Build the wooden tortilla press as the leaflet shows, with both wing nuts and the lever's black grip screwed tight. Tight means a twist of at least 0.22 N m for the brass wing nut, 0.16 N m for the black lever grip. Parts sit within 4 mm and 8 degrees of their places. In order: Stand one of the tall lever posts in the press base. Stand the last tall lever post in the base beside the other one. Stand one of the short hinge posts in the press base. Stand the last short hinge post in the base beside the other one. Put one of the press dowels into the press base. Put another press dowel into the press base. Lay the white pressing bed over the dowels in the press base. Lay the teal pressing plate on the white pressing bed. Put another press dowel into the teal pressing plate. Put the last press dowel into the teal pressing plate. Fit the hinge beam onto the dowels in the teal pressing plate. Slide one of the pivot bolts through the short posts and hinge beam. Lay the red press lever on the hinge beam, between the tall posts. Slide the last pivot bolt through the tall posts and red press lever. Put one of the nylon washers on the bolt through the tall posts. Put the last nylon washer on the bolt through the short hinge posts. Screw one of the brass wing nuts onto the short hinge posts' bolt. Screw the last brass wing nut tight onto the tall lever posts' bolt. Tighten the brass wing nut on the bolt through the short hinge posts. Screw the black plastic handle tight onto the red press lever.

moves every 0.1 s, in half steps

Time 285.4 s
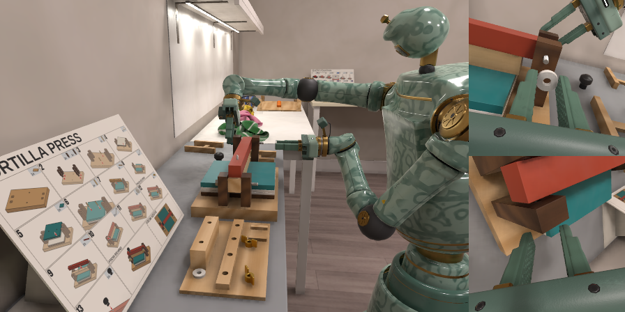C517 R494571524492577436490436424030e568533578 L531572518401500513513500599022e589604446

R502518486
R501508492
hold
hold
R502498500500498500470
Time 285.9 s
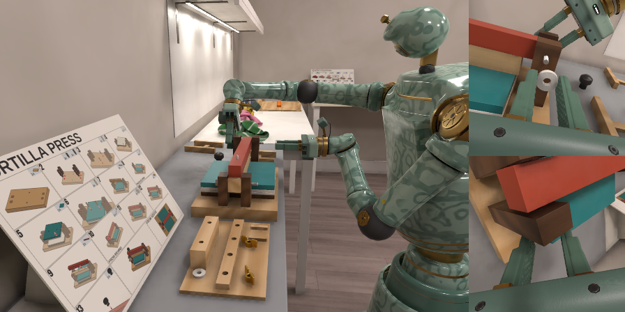C517 R494574522492577436490436424030e568535578 L531572518401500513513500599022e589604446

hold
hold
hold
hold
hold
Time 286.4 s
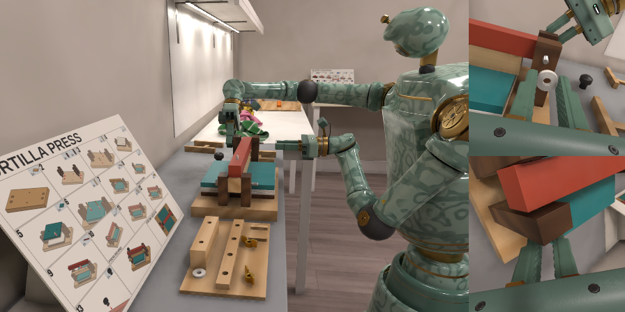C517 R494574522492577436490436424014e567534577 L531572518401500513513500599022e589604446

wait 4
R502500500
R504500500
hold
R504500500
hold
hold
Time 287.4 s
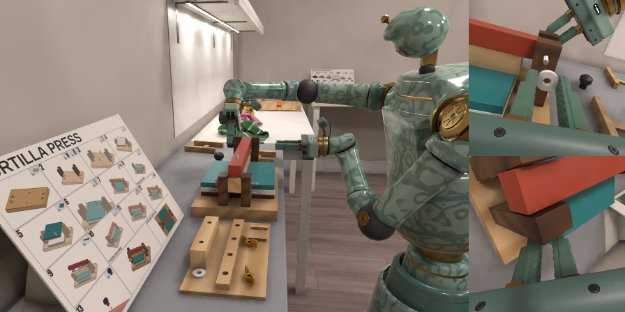C517 R494574522492577436490436424014e568535578 L531572518401500513513500599022e589604446

hold
L488498499500500502500
L476496501500498504500
L464496502501498506500
L458496503
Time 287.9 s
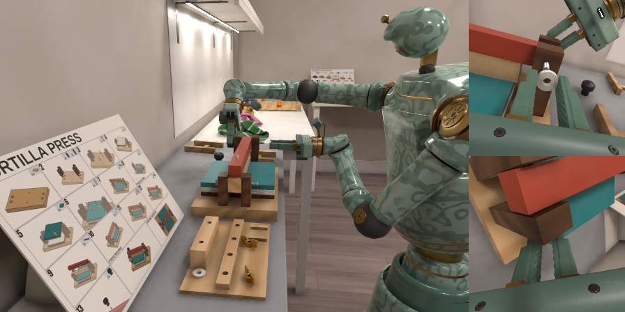C517 R494574522492577436490436424014e568535578 L525572518401497512512500599022e587603446

L464496502500500504500
L478496503
L488498501
L490498499
hold
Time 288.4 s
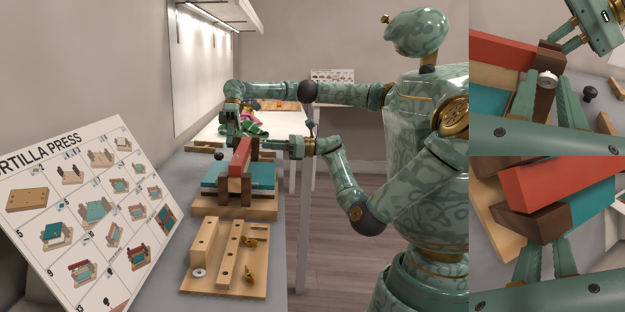C517 R494574522492577436490436424014e568535578 L520571518401496512512500599022e584601446

hold
hold
L498500500e479488495
Le450470486
L500500500e434456484
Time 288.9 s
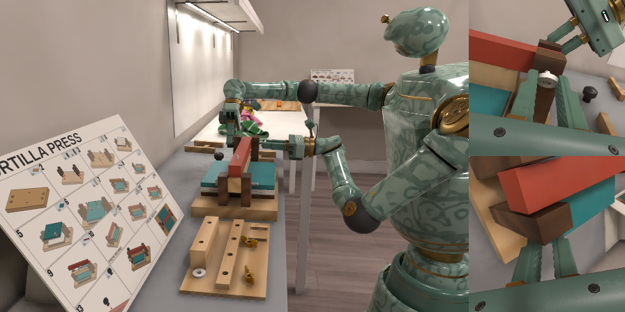C517 R494574522492577436490436424014e568534578 L520571518401496512512500599021e579598445

Le430448484
Le434442490
L500500500498500498500e439438493
Le447438498
L500502500498500496500e468458500
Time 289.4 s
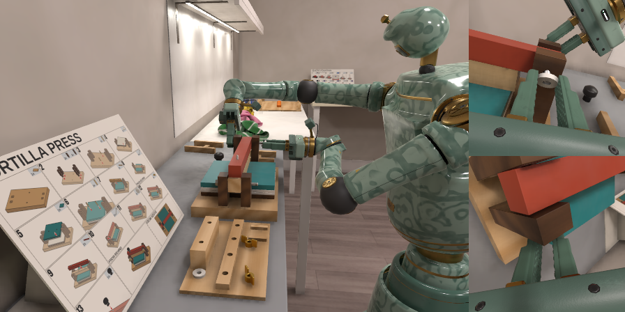C517 R494574522492577436490436424014e568534578 L520571518401496512512500599021e562583442

L500500500499500490500e488484501
L502500500498500482500
L502500500497500478500
L502500500497502476500
L502500500497502474500
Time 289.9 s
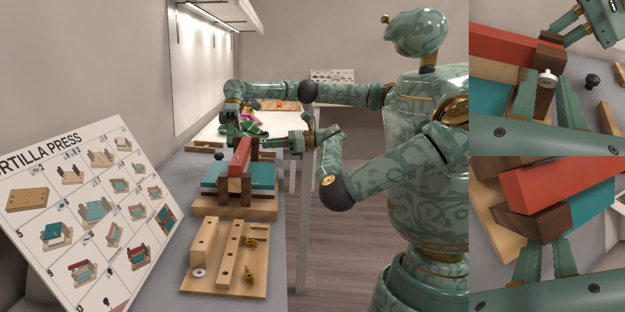C517 R494574522492577436490436424014e568535578 L520571518402514513513500599021e562582443

L502500500497500472500
L500498500497500472500
L500498500497500474500
L502498500497500476500e506496519
L502498500498500480500
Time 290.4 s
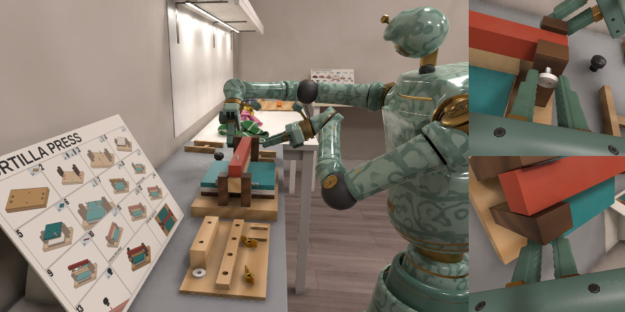C517 R494574522492577436490436424014e568534578 L520571518408537512513500599021e565583448

L502498500498500486500
hold
hold
L498498500
L496498500
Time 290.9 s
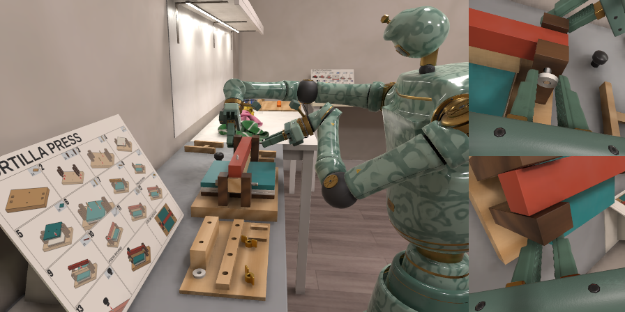C517 R494574522492577436490436424014e568534578 L520571518410541512513500599021e565583450

L494498501
L492498501
L492498501
hold
L498500500
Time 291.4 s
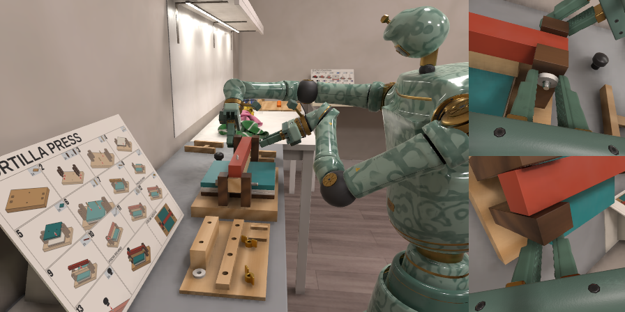C517 R494574522492577436490436424014e568534578 L518571519410541512513500599021e564582449

hold
hold
hold
R502500498500500500516 L502498498500500498513
hold
R500498500 L502498500
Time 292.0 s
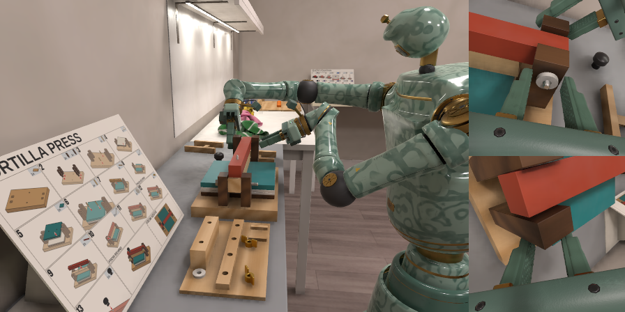C517 R495574521492577436490436424030e568535578 L518571519410542512513500599034e564582449

hold
hold
R500498500
R501488508 L510496499
R500472520 L526492497
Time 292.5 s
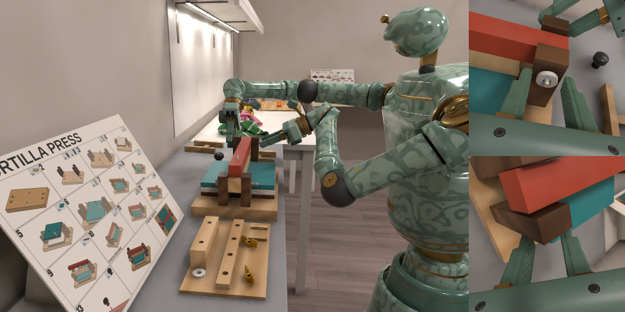C517 R494572523492577436490436424030e568534578 L520571518410542512513500599034e565582450

R499450528 L540478495
R498430531 L548458494
R499428522 L540448495
R501442512 L524450497
R502464502 L508464499
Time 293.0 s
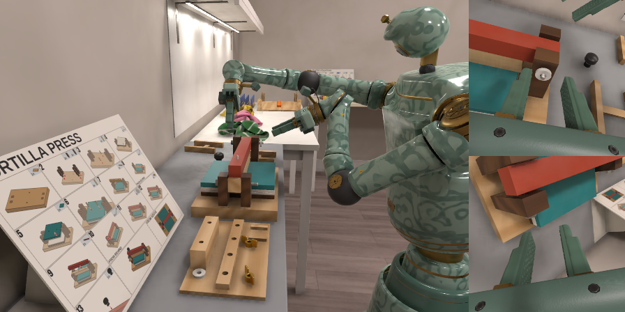C517 R494557528492577436490436424030e568526577 L528560517410542512513500599034e571585457

R500484500 L502482500
R500494498 L500494498500498502500
L502498500
R502498500
hold
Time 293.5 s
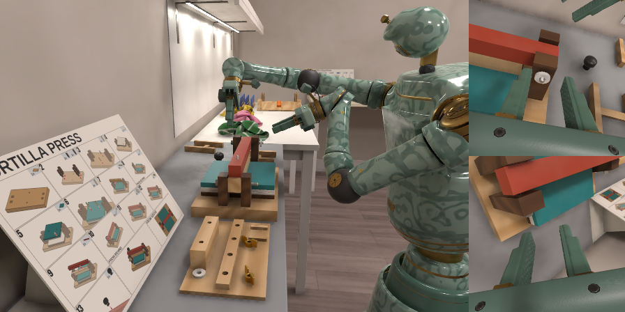C517 R494556528492577436490436424030e568525577 L528559517410542511512500599034e571584459

hold
R502500500
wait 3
B502503506
B506509516
B510515527
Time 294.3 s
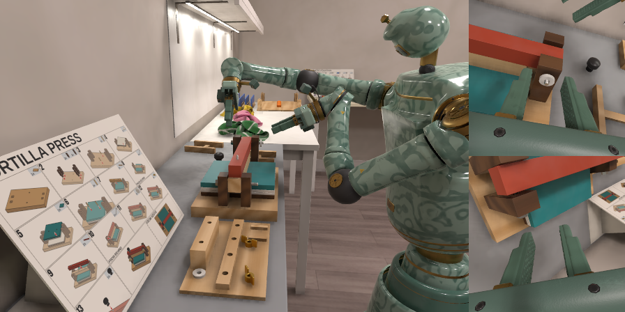C517 R492555524493576436492435424030e565525574 L527559514409542509510500600034e571584455

B513520536
B516525544
B517527548
B518528550
B518527549
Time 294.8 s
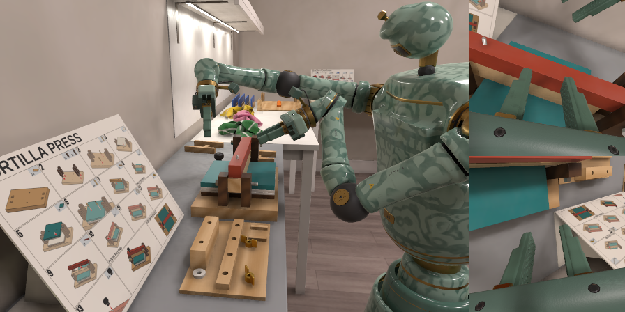C517 R477556485504577436504436424030e542525546 L513559480409542495494500600034e566584430

B517525545
B514521538
B511517529
B507510518
hold
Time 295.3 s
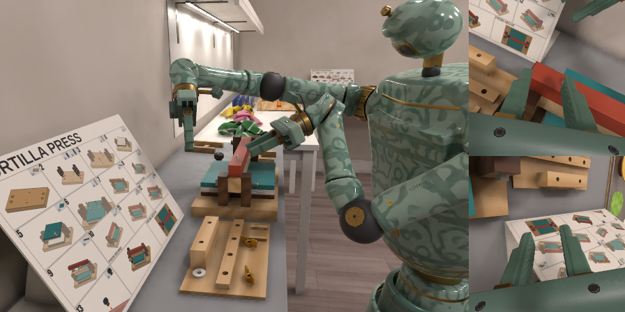C517 R470556453512577437513436424030e527525522 L507559453411542484482499598034e565584410

hold
hold
hold
hold
hold
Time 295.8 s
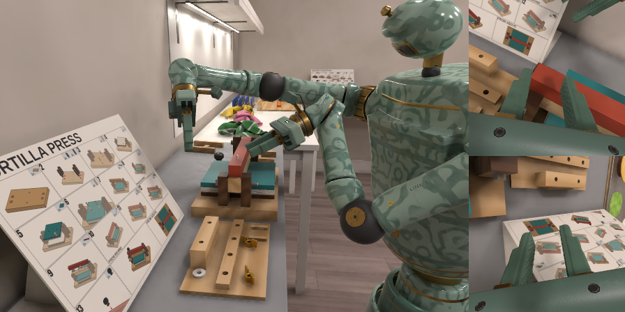C517 R470556453512577437514436425030e527525522 L506559453411542483481500598034e565584410

R518500516506500501500 L491492493512490499497
R538502534512500503500 L479486480526480497500
R563502557521500505500 L466478468544466497500
R584504574527500505500 L456474457558454497500e496476535
R595504585531500506500 L455480449562446496500e482464518
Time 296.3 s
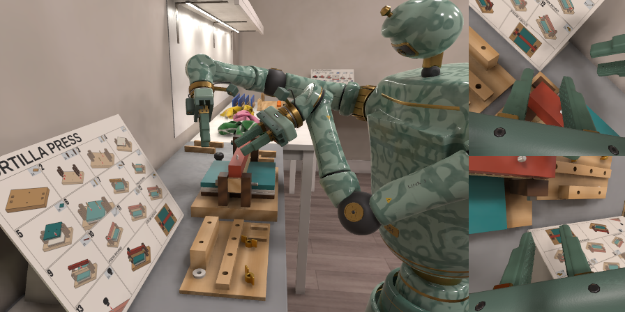C517 R480557462509583446515445418030e532522539 L501556448415548478464477590031e565581416

R597506587533500506500 L457488449562442496500e472458499
R599506587535500504500 L459496445561438501500e471460492
R600506588535500504500 L463502444559438503500e476466489
R600506588533498504500 L467506444557436503500e481472490
R598504589533498504500 L471508443557434503500e483472492
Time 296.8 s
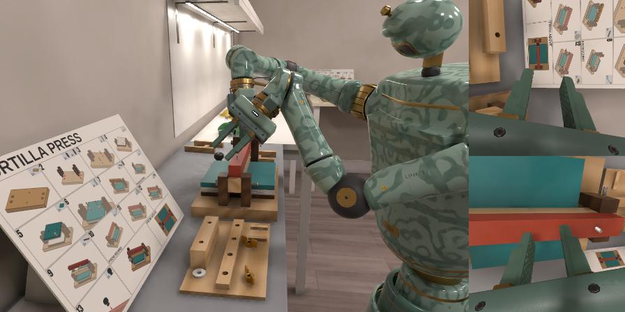C517 R508558487503597474517474405030e547517560 L489555432433566467426438527031e559571415

R595504587535500504500 L473512445553434506500e485476492
R593502583533500504500 L477514444551432506500e487476492
R575502565527500503500 L481516444549430506500e487478492
R552500546518500502500 L483516446547428506500e487478492
R527500523510500499500 L485520447545428507500e489480493
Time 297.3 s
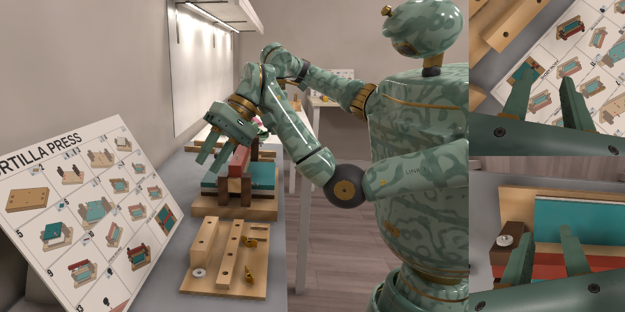C517 R529559505499600498518498402030e559516571 L483559418451580464438439450031e555565413

L488520449543426507500e491480493
L492520451541426507500e491480491
L494524452539424505500e491482491
L496524454537424506500e491482491
R500500502 L497526456535422506500e493484493
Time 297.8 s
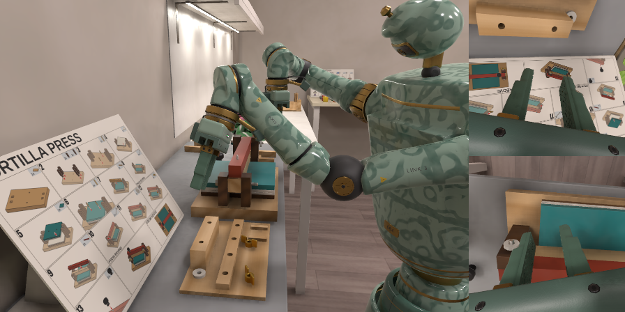C517 R530559506500600499518499402030e560515571 L480565404470590469493466406031e553560411

L499526458533422504500e493482491
L501528460531422502500e493484491
L503530461531420502500e493484489
L506534463530420500500e494488487
L506538467528420499500e494490485
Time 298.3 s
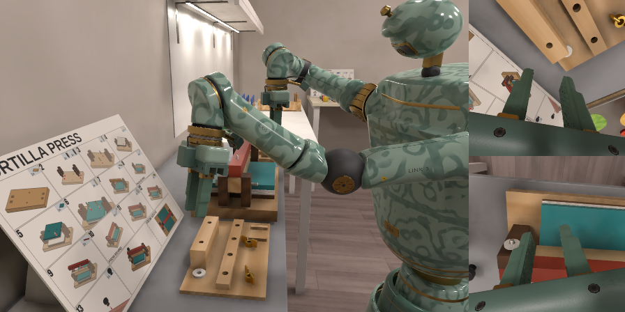C517 R530559506500600499518499402030e560515571 L480574394487597481561493421031e551555408

L506544469526418497500e494494481
L507552471524420495500
L507554473523422493500
L505544479517438494500
L504530487512458497500
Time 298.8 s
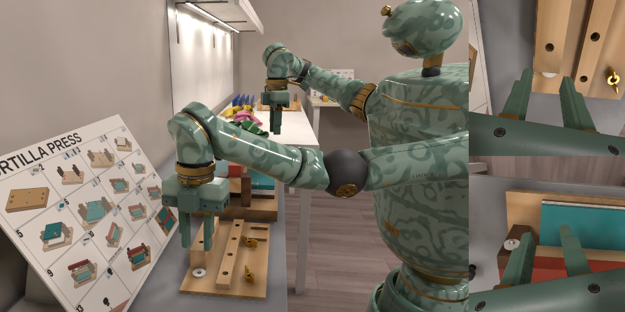C517 R530559506500600500518500402030e560516571 L482587387499600498598500479031e550555402

R502498500 L503514494506478499500
hold
hold
hold
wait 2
R500498498
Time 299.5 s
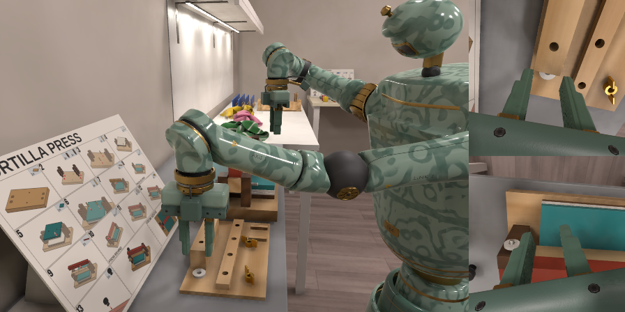C517 R530559506500600499518499402030e560515571 L482588386499600501599501489031e550555401

hold
R500500498
hold
hold
L503514496
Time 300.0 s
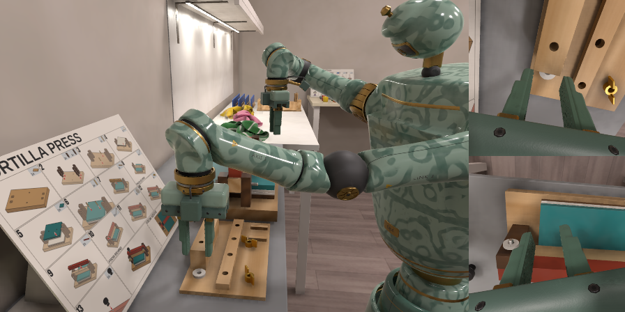C517 R530559506500600499518499402030e559515571 L482588386499600501599501489031e550555401

L503528494
L505548491
R498500498502500500500 L505566489
L505574489
R491502493500500498500 L491508495500500498500
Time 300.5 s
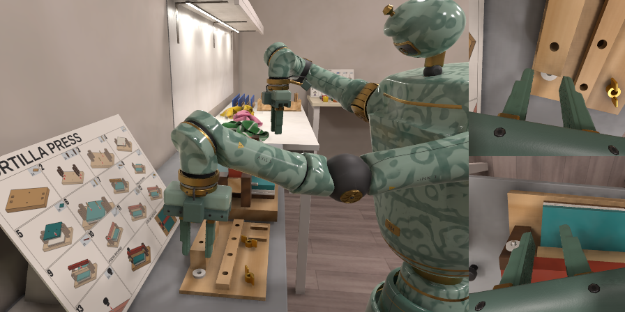C517 R531559506500600500518500402030e559515571 L482589386495600502599505488031e550558401

L493508495500500498500
R496498497500500500500
hold
hold
L504486500498500498500
